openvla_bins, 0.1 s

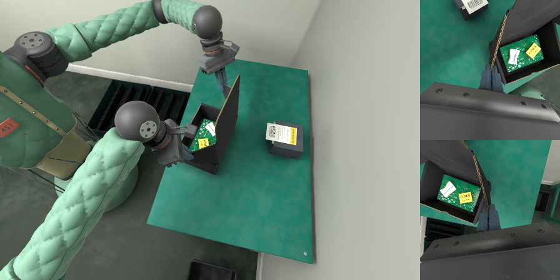R -63 45 582, 42 40 82, 18 85 -50, 1. L 49 -195 712, 27 71 65, -82 53 -23, 1. Base. Camera 733, 1 -47 -88

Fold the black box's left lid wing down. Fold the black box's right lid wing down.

127 124 131 130 137 140 0 124 131 127 127 122 115 0 128 128 128
